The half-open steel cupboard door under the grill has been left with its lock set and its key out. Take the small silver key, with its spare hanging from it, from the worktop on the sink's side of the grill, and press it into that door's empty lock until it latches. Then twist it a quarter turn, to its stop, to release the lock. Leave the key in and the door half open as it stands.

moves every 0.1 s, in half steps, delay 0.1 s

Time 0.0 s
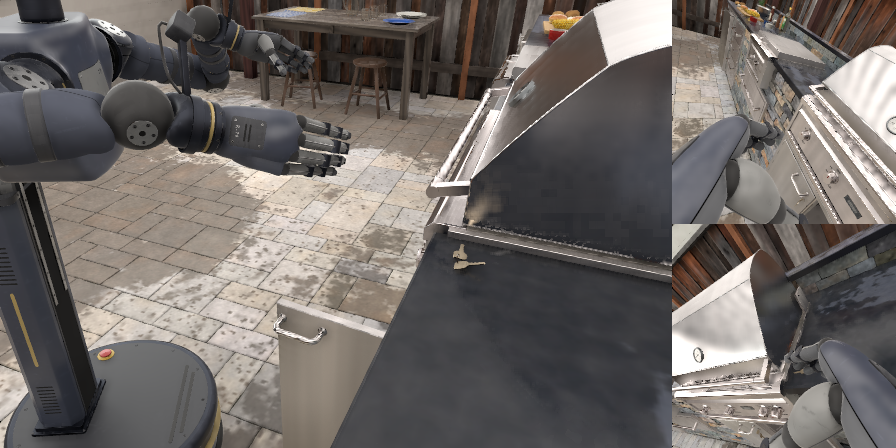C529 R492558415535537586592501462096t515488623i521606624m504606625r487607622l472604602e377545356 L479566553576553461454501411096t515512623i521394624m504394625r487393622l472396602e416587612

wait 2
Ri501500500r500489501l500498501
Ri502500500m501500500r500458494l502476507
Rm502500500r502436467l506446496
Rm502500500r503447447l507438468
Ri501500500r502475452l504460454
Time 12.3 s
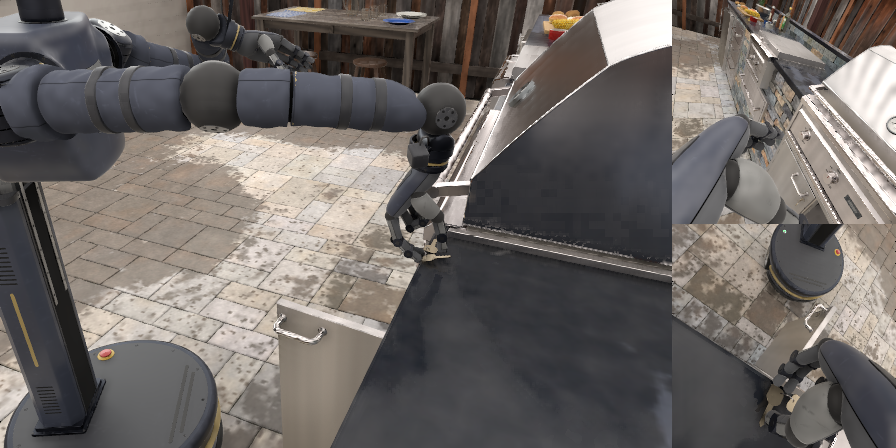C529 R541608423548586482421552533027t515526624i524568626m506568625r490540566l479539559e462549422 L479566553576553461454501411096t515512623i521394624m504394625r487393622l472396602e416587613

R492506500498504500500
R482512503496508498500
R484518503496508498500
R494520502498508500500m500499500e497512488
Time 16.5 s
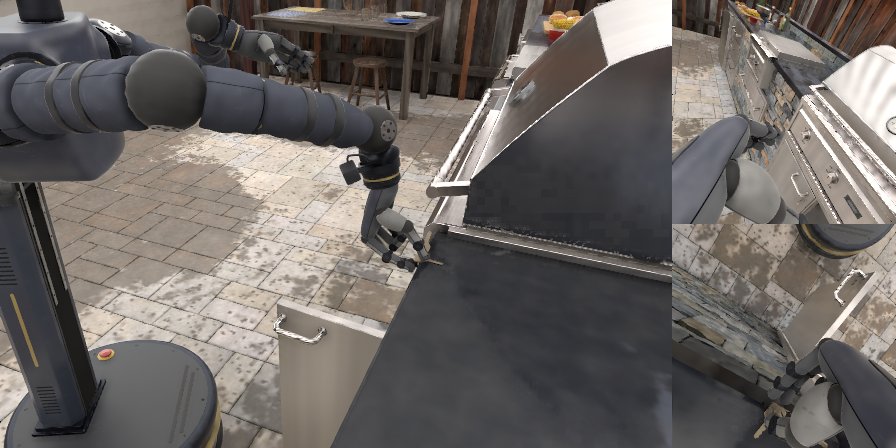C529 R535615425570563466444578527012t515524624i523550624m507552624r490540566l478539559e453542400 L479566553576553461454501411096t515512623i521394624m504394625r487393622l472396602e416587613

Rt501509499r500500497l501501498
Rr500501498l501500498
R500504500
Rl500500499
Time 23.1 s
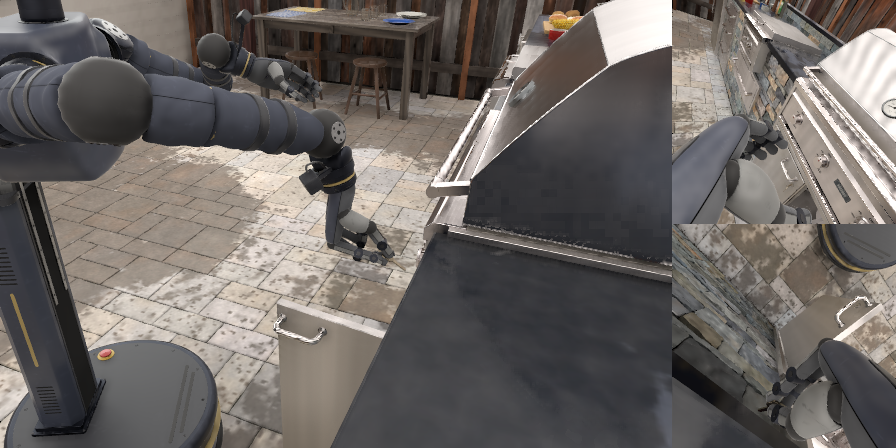C529 R522615424583554488447584513000t515533624i524545624m505546624r490543557l478542551e440542382 L486582542575549456452494412068t515495624i521413626m504411625r488411622l473409608e416598606

R473560485501454478500 L511602432494498500500t500486499i500506500m500503500r500505500l500505500
R474558489499454476500 L499602432500496502500t500497500i500503500m500504500l500504500e501556444
R478556493499454476500e454546466 L487600429504496506500t500490499i500507499e505550440
R484554495499454476500 L477596429508494510500t500503500i500501500m500502500e507546434
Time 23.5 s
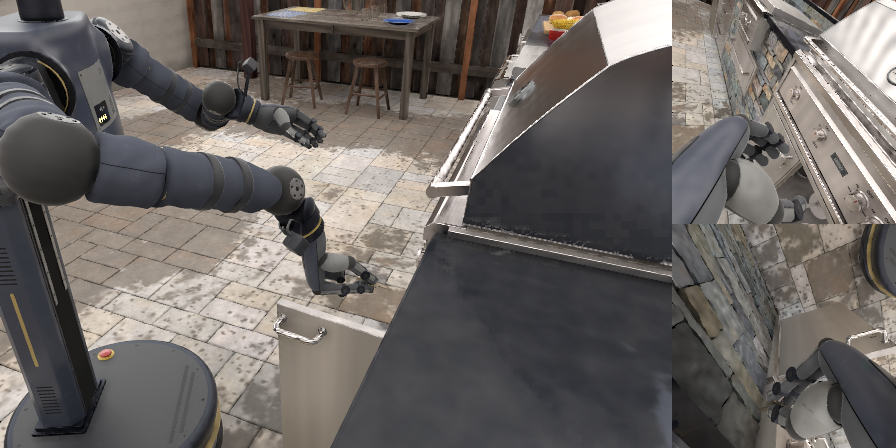C529 R516628422590539518461592497000t515533624i524545624m505546624r490543557l478542551e429553370 L489604527576547454453491412049t515483624i521420626m504417625r488419622l473417609e415611595

R488554499499454474500 L469592427513494517500m500501500
R490552506499456472500t502519493i495491496m500492495r500501499 L465588426517494521500e494552408
R492552510499458472500 L465586424519496527500e493550402
R493548516499458470500 L466584420523498531500e502534402
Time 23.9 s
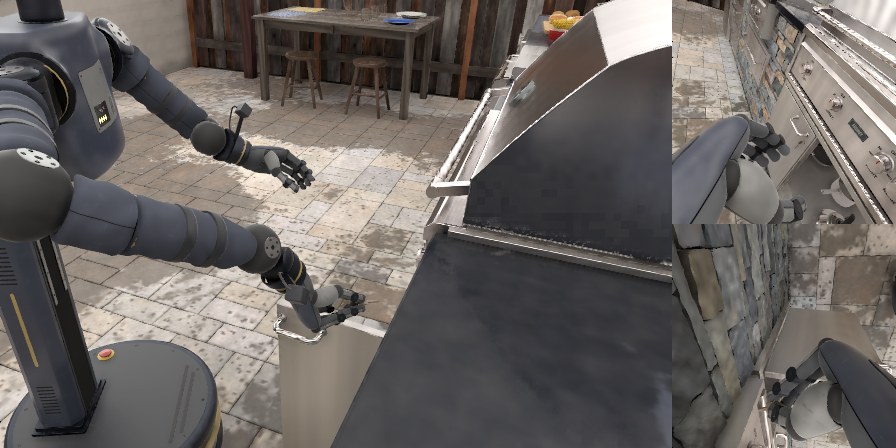C529 R513639423585522548483598486000t515533624i523545624m505546624r490543556l478542551e423561366 L483624511572559462457494410050t515485624i521421626m504420625r488420622l473418609e416621578

R495548524499458470500i499492496m500493496 L472582417525500533500e513518400
R495548530497460468500 L479572425521502531500e512508410
R492544534496464466500m499494497 L486552445515502525500
R488542536494466464500m498495497e481580511 L491530468509502516500
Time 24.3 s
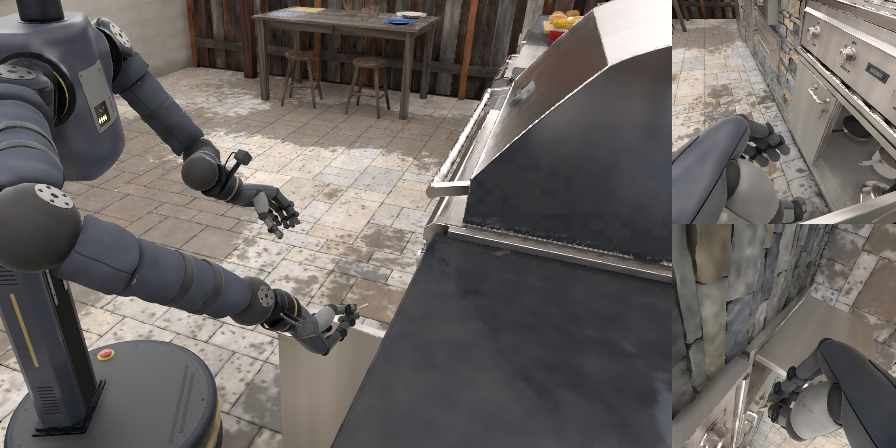C529 R511650430566503575514598483000t516533624i524545624m507546624r490543556l478542551e421577368 L476644493554580475459500409050t515485624i521421626m504420625r488420622l473418609e417626554

R484540543492470460500e483578517 L497512486504502508500
R476540549490474457500i496491496m499493496e477580521
R466540550486478455500e463586522
R458538550482482453500 L500498500500500500500
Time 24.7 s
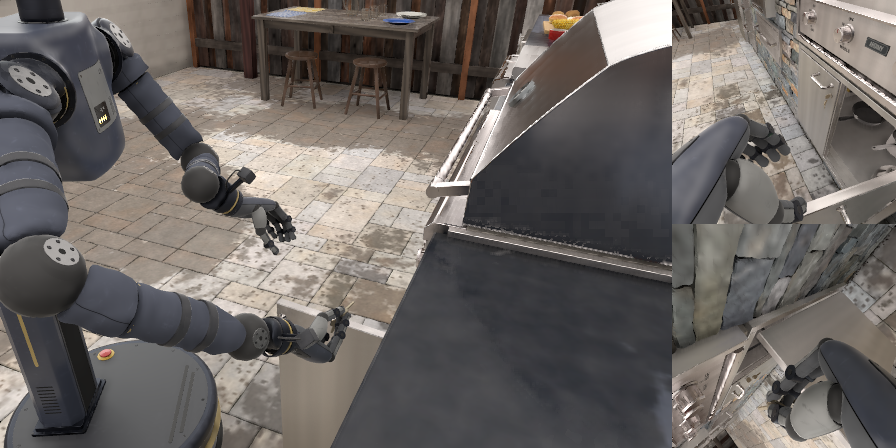C529 R507657439549492587542589484000t515533624i525545624m505546624r490543556l478542551e418590371 L475647490549584477458500409050t515485624i521421626m504420625r488420622l473418609e417626552

R448536548480488453500m502491495 L498500500
R440532545478494455500
R432532541474500455500
R426530535472502455500i495492496m501493495
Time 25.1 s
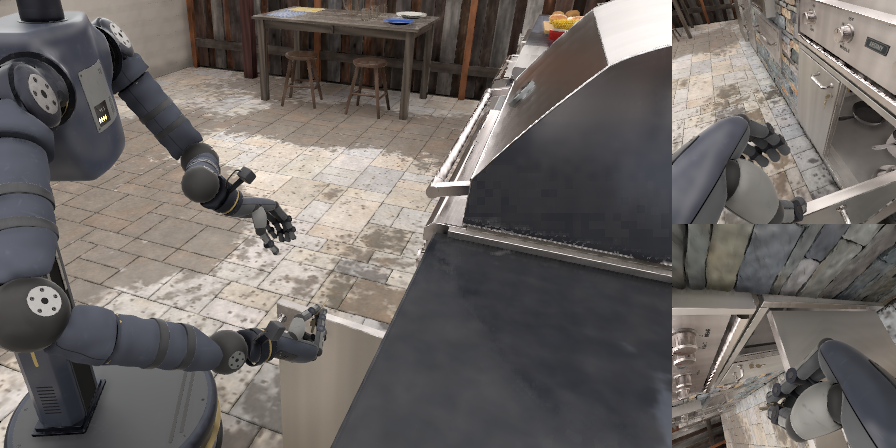C529 R494666451537491593574563477000t515532624i524543623m504545624r490543556l478542551e399613379 L475647490549584477458500409050t515485624i521421626m504420625r488420622l473418609e417626552

R421530528470504457500
R419528526468508458500e396552549
R413528522468510460500e398540549
R419524518470512465500e416526542
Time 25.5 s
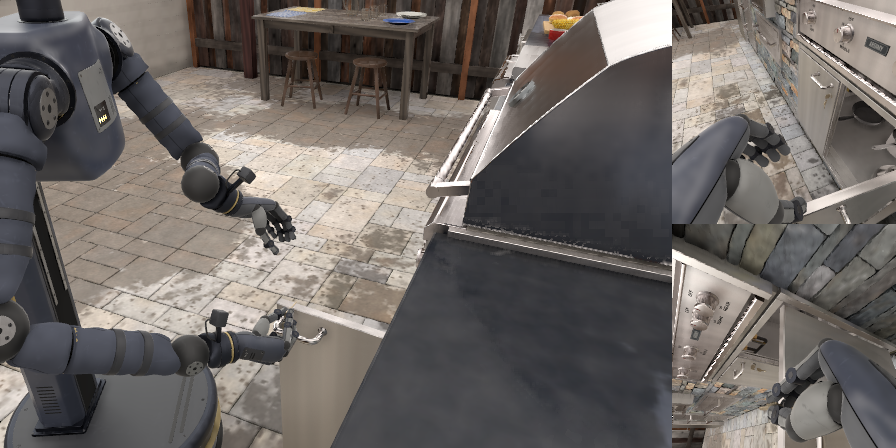C529 R479671456538500592587535464000t515532624i524543623m505545623r490543556l478542551e382623386 L475647490549584477458500409050t515485624i521421626m504420625r488420622l473418609e417626552

R439518513477510473500e441516531
R466510508485506483500e465510522
R484506503e483504511
hold
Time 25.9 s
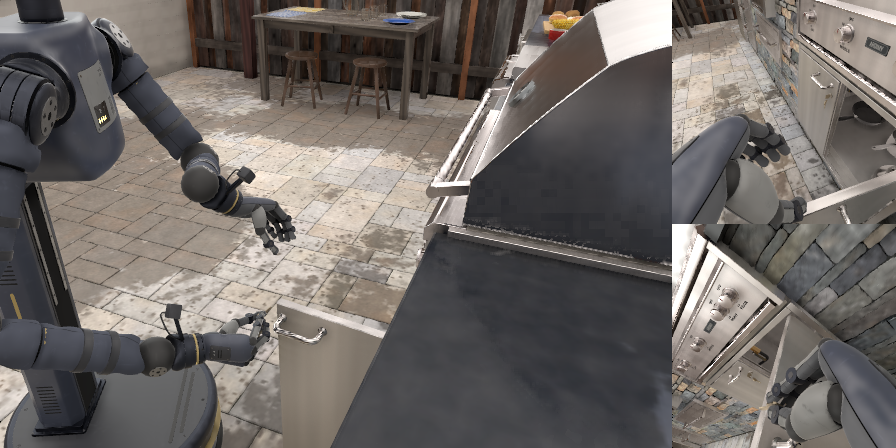C529 R466676459546508589588510454000t515532624i524543623m505545623r490543556l478542551e368627394 L475647490549584477458500409050t515485624i521421626m504420625r488420622l473418609e417626552

hold
hold
R500502502i495491495m500494496 L500502500
R500510502e502510500 L500510500e500510500
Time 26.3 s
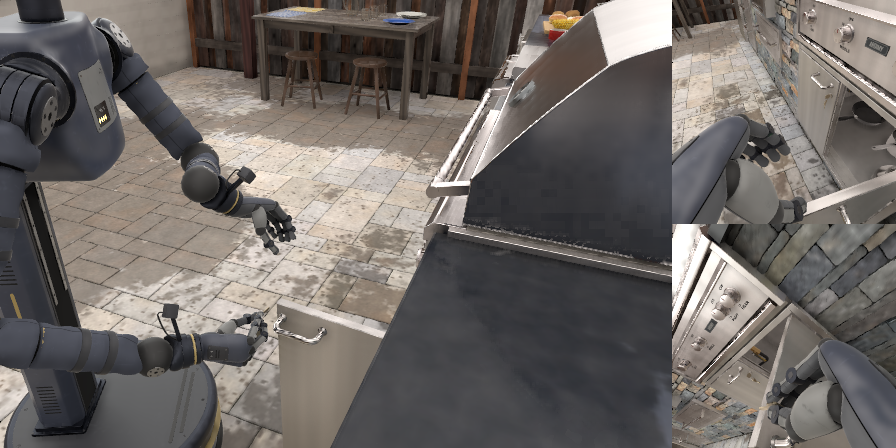C529 R466676459546508589588509454000t515532624i524544623m504545623r490543556l478542551e368627394 L475647490549584477458500409050t515485624i521421626m504420625r488420622l473418609e417626552

R500524500e500526500 L500524500e502524500
R500538498i497492496m502492495e500538500 L500538500e500538500
R500548500e504544502 L500548500e498544502
R500550500e506544502 L500550500e496544502
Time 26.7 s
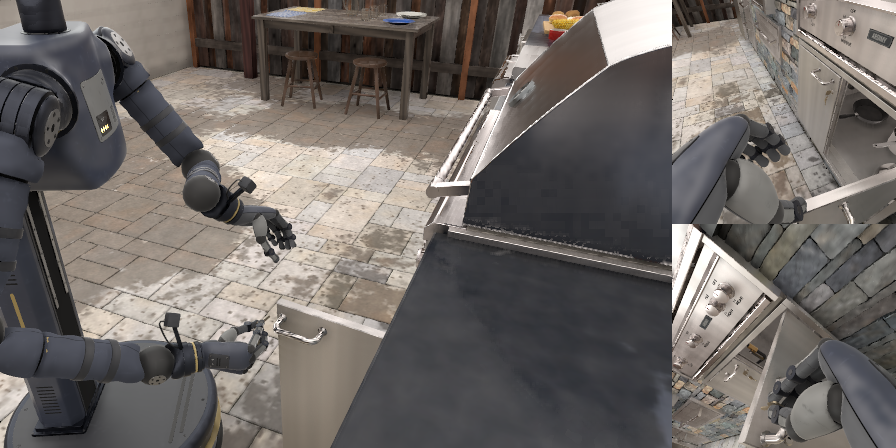C529 R466684459546508589588509454000t515533624i523544624m504545623r490543556l478542551e368634394 L475655490549584477458500409050t515485624i521421626m504420625r488420622l473418609e417633552

R500544500t502520493i497491496m501494497e504542500 L500544502e498542500
R500540502e500540500 L500540500e500540500
R500540500i496490495m500495498e500540500 L500540500e500540500
R500540500i495491495m498498499e500540500 L500540500e500540500
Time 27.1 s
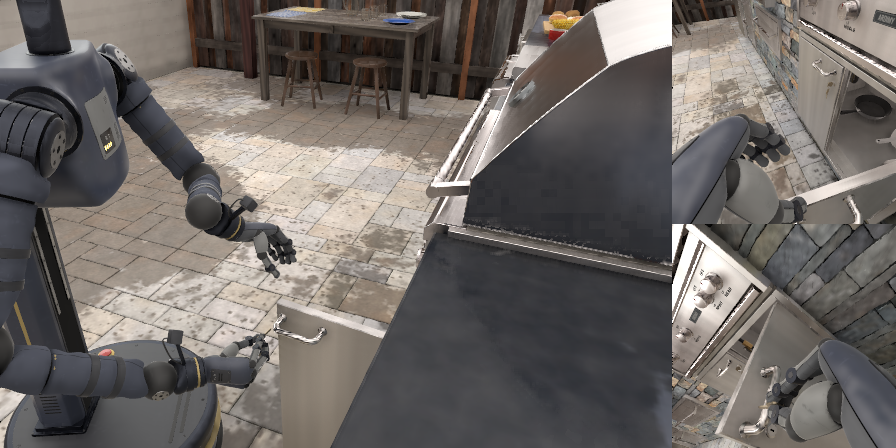C529 R466694459546508589588509454000t515533624i523544623m507546624r490543556l478542551e369643395 L475664490549584477458500409050t515485624i521421626m504420625r488420622l473418609e417642552

R500538500e500540500 L500538500e500540500
R500538500i499493497m499496498e500540500 L500538500e500540500
R500538500m499493496e500540500 L500538500e500540500
R500538500e500540500 L500538500e500540500
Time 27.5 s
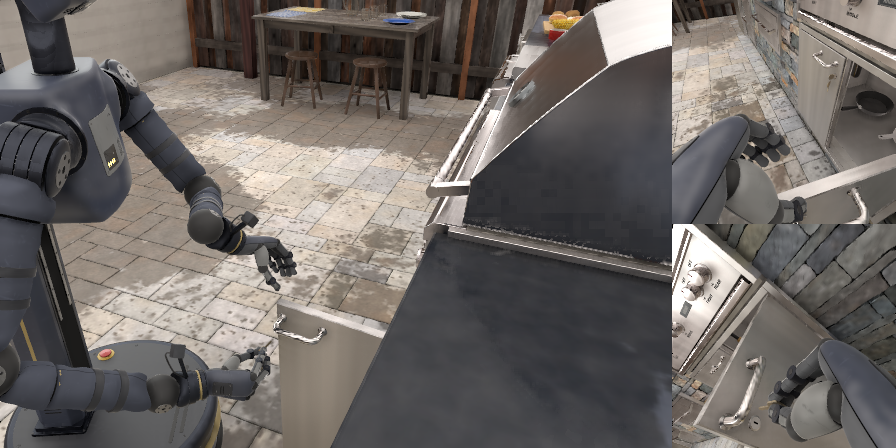C529 R466701459546508589588509454000t515534624i522546624m506547625r490543556l478542551e369650395 L475672490549584477458500409050t515485624i521421626m504420625r488420622l473418609e417649552

R500536500t502518494i498490496e498540500 L500536500e502540500
R500530500m501491495e494538498 L498530500e504538500
R500518500e494526498 L498518500e504526500
Rt502519493i494490495m501491494 L500504500
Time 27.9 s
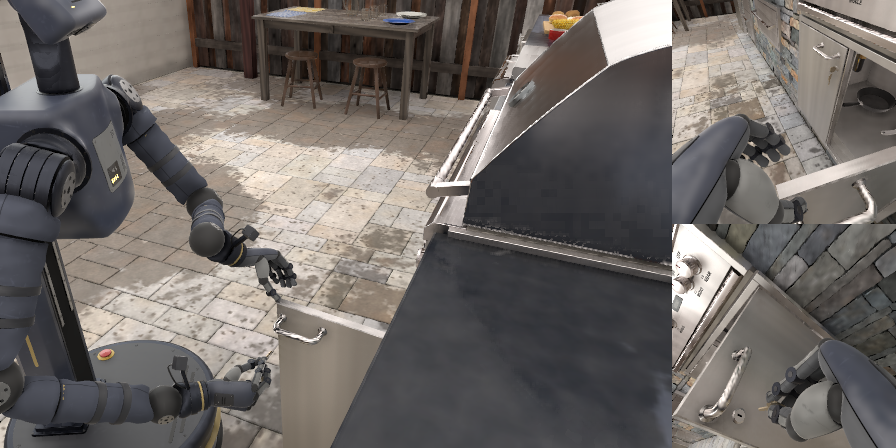C529 R466709459546508589588509454000t515533624i524544623m503545624r490543556l478542551e368660394 L475679490549584477458500409050t515485624i521421626m504420625r488420622l473418609e417659552

hold
hold
Ri495492496m500496498
Rm499498499
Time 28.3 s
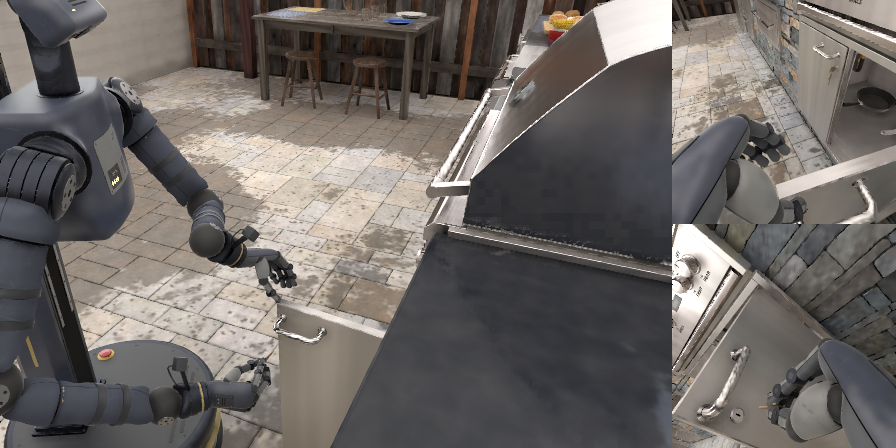C529 R466708459546508589588509454000t515532624i524543623m507545623r490543556l478542551e368660394 L475679490549584477458500409050t515485624i521421626m504420625r488420622l473418609e418659552

hold
hold
R509500512498492502500t503520493m499493496 L512516493t500499500i500501500m500501500r500501500l500501500
R521498527496484506500 L525530485t500497500i500504500m500504500r500504500l500504500
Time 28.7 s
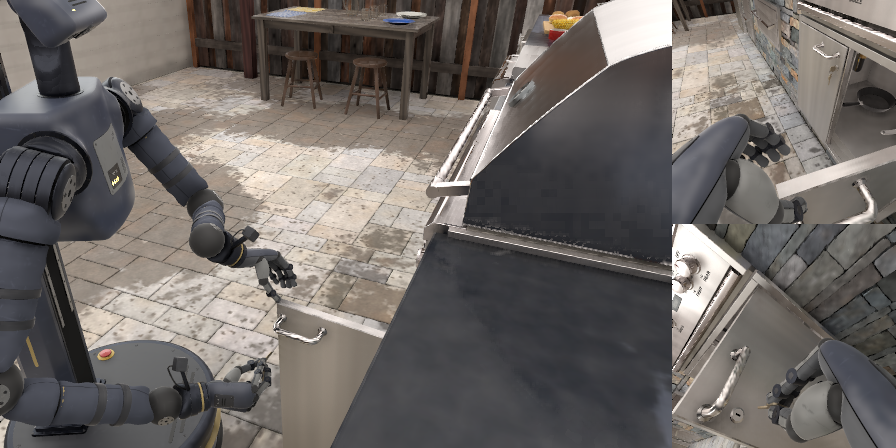C529 R466708460544509590589509456000t514533624i524543623m506547624r490543556l478542551e369660394 L476680490550584477458500409050t515485624i521421626m504420625r488420622l473418609e418659552

R529498531496480508500 L529538485t500493500m500502500
R527498531496482508500 L525538489t500497500m500503500
R521500529496488506500 L518532491t500496500i500504500m500505500r500504500l500504500
R515500527 L512524495t500494499i500505499m500503499r500507500l500506500
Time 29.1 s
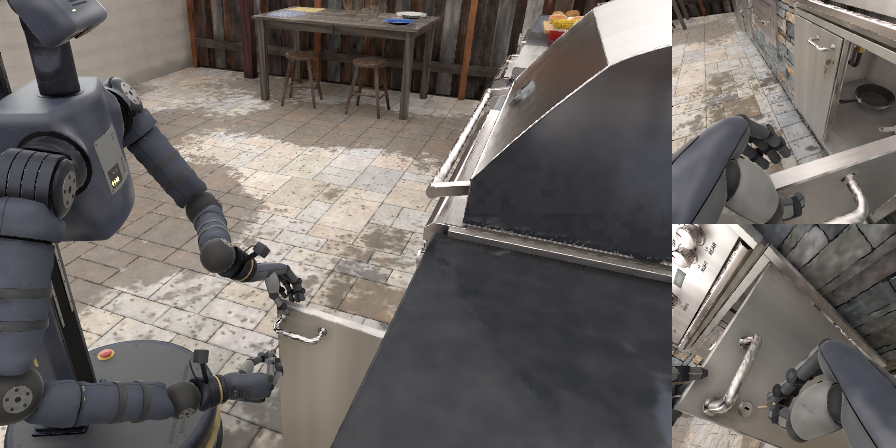C529 R471708467532513594593513467000t515533624i524543623m507547624r490543556l478542551e379659391 L481688487549584477458500409041t515481624i521425626m504424625r488424622l473423609e417659548

R511500525 L508514496t500499500i500504500m500503500r500503500l500502500
R507500518 L504508498t500497500i500505500m500505500r500505500l500504500
R506500510t504520493i496493497 Lm500504500
L500500500t500497501m500504500
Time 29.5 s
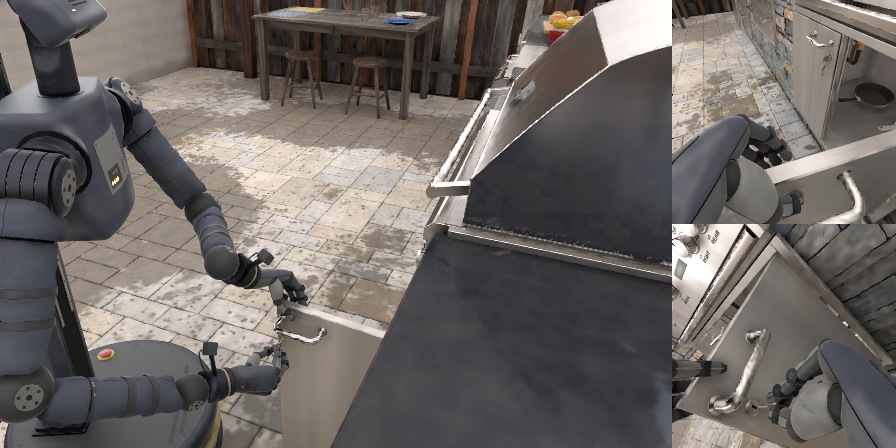C529 R473708471531514594593513467000t515533624i524543623m507547624r490543556l478542551e380661394 L482690486549584477458500409032t515477624i521431625m504430625r488430622l473428609e417659547

Lt500492499i500505499
Lt501483496i500510498m500504499r500506500l500506500
L500500500t500496500i500505500m500505500r500505500l500505500
Lt500504501i500503501r500505500l500505500
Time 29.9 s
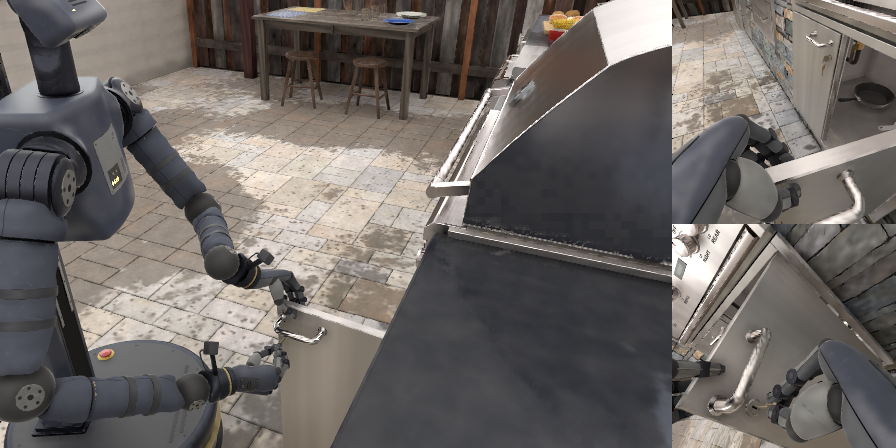C529 R473708471531514594593513467000t515532624i524543623m507547624r490543556l478542551e380661394 L482690486549584477458500409019t515468623i521437625m504433625r488434622l472431609e417659547

Li500498501m500504501r500501500l500505500
Li500497500m500504500l500505500
Lm500505500r500499500l500505500
Rt505521493 Lm500505500l500505500
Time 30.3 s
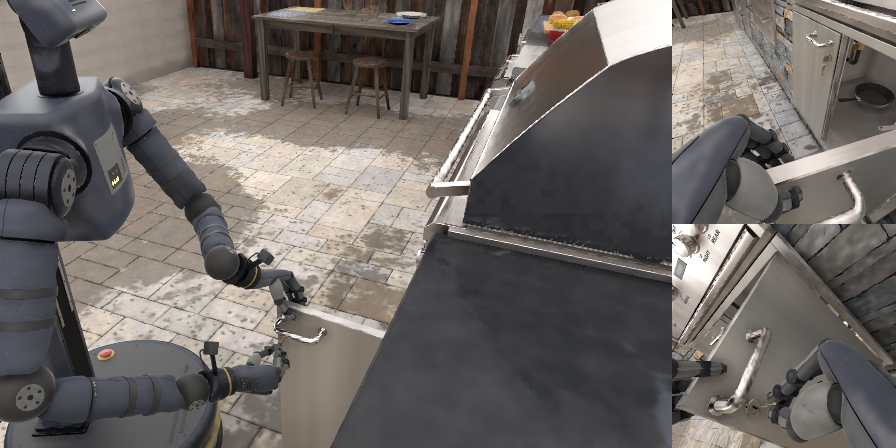C529 R473708471531514594593513467000t515532624i524543623m507547624r490543556l478542551e380661394 L483690486549584477458500409023t515474624i521434625m504439625r488436622l472438609e417659547

Lm500505500l500505500
Lt501487497i500507498m500502498r500502499l500501500
Lt502474492i499514496m500504497r500503499
Lt504464486i499518494m500507496r500504499
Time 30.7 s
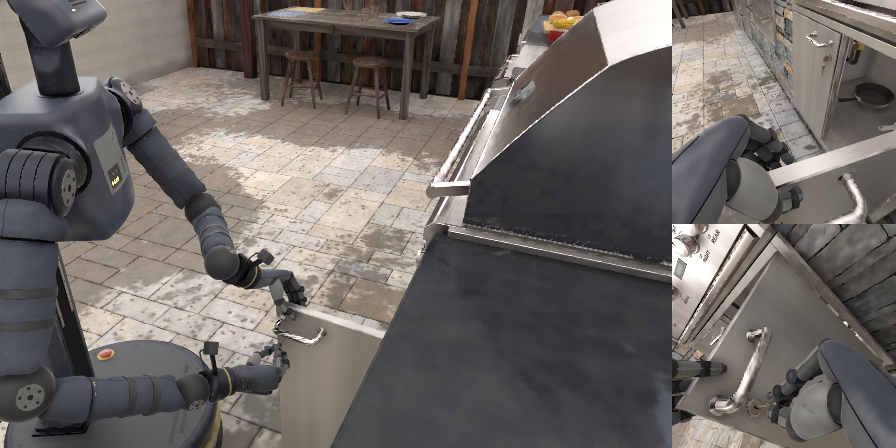C529 R473709471531514594593513467000t515533624i524543623m507547624r490543556l478542551e380661394 L483690486549584477458500409016t515471624i521439624m504440625r488437621l472440610e417659547

Lt503470487i499513495m500510495l501502499
Lt503470488i500514495m501512495r500503499l501505499
Lm501513495
hold
Lm500512495
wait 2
R498500502500504502500
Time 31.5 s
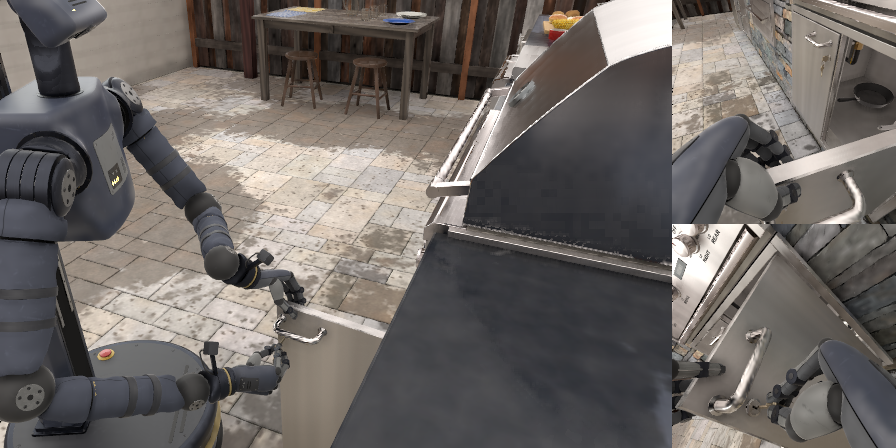C529 R473708471531514594593513467000t515533624i524543623m507547624r490543556l478542551e380661394 L482690486549584477457500410014t515470624i521441624m504440625r487439621l472441609e417659548

R498500502502506502500t505521492i496494497m498492495
R500500506
R504500510
R504500510i498494498m498494497
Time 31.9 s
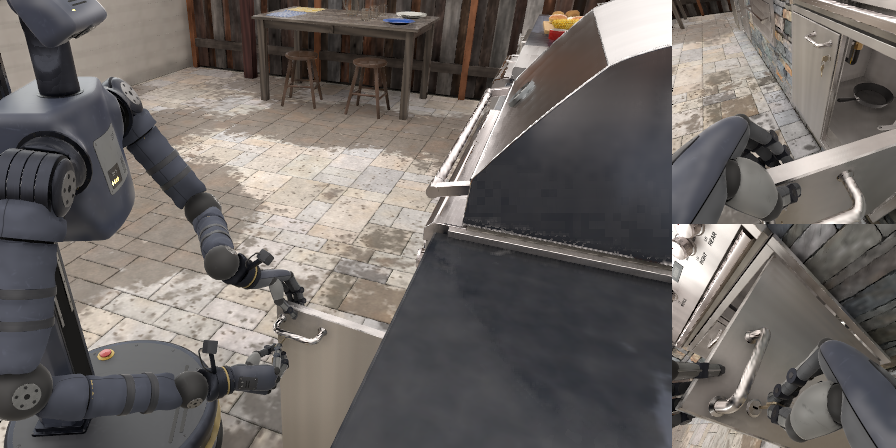C529 R473709472534513593592514465000t516533624i522544623m507546623r490543556l478542551e378662396 L482690486549584477457500410014t515470624i521441624m504441625r487439621l472441609e417659548

hold
hold
R500500500t504519493i498491496m500492495
hold
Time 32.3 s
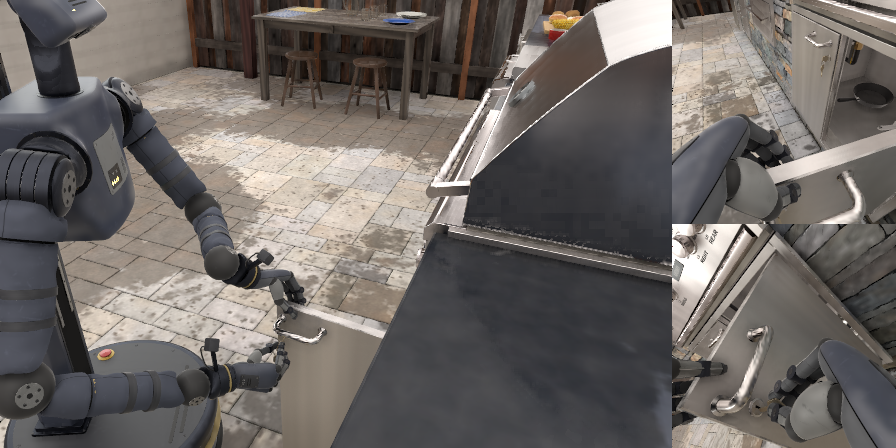C529 R474709473534513593592514465000t516534624i522547625m504545624r490543556l478542551e378663397 L482690486549584477457500410014t515470624i521441624m504441625r487439621l472441609e417659548

hold
hold
R498498500499508486500t503519493i498490495m499494496
R496498500499514474500e485516529
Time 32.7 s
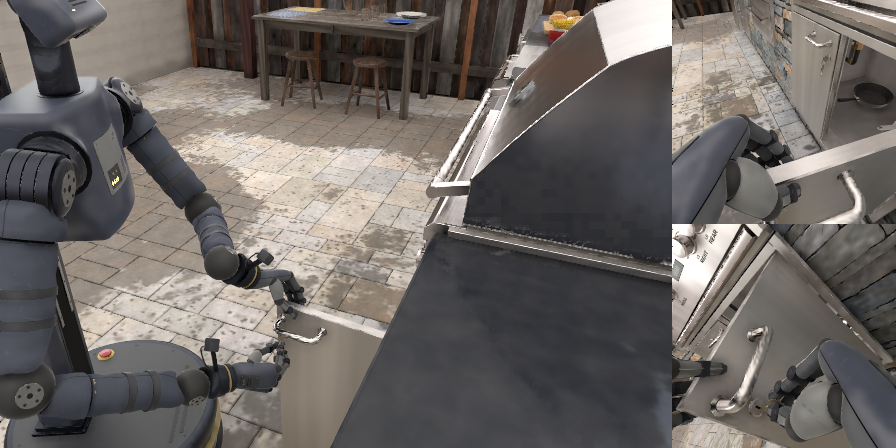C529 R474708473534513593592513464000t517534624i522547625m506545623r490543556l478542551e377664399 L483690486549584477457500410014t515470624i521441624m504441625r487439621l472441609e417659548

R494500502499518468500e495516532
R496500500497516468500t502519493i495490495m501491494
R496500502499510480500
R500500504i494490495m501492495
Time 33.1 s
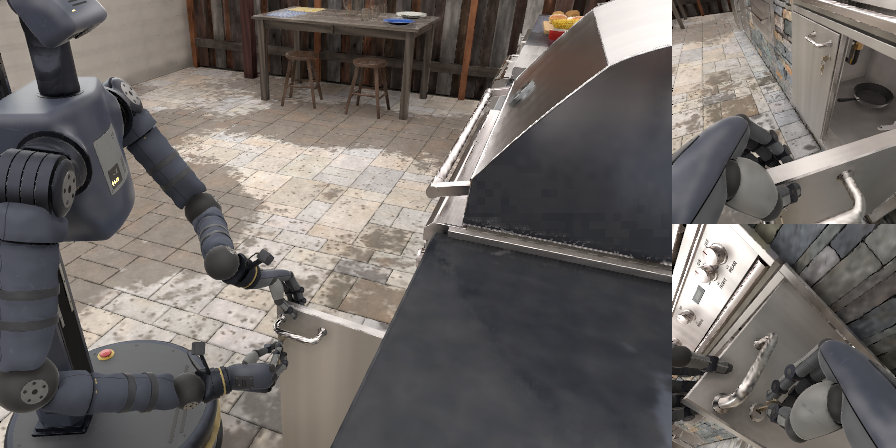C529 R473708473547505588588492453000t517533624i525545624m505545623r490543556l478542551e376667405 L482690486549584477457500410014t515470624i521441624m504441625r487439621l472441609e417659548

Rm499495497
R502500502m499496498
hold
Rt502520493m500492496
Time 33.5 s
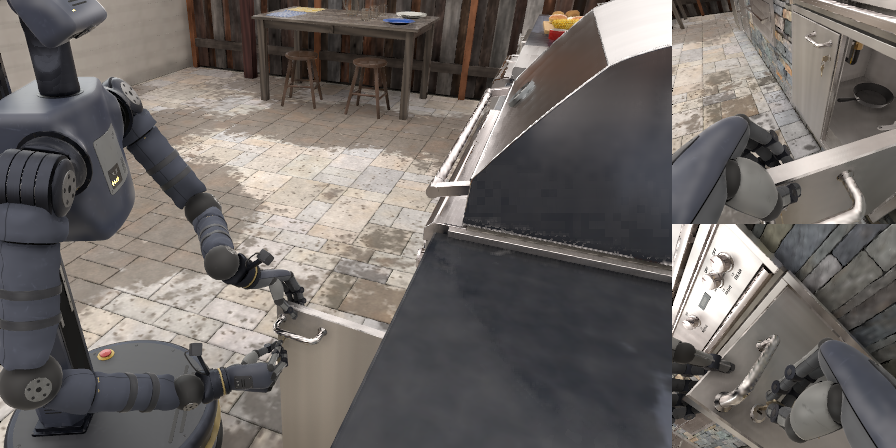C529 R474708473548504588588491453000t517533624i525545624m505546623r490543556l478542551e377667405 L482690486549584477457500410014t515470624i521441624m504441625r487439621l472441609e417659548

hold
Rm499494496
Rm498496498
hold
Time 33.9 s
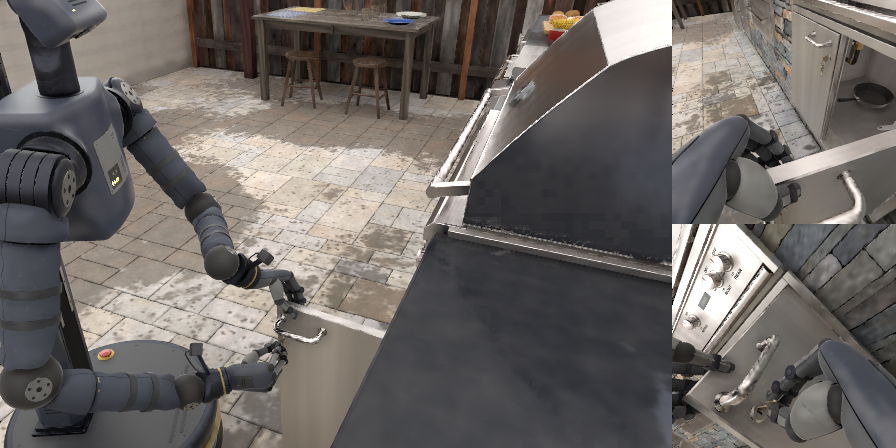C529 R474708473548504588588491453000t516533624i525545624m507545624r490543556l478542551e377667406 L482690486549584477457500410014t515470624i521441624m504441625r487439621l472441609e417659548

Rm499494497
Rm499492495
hold
Rm498494496
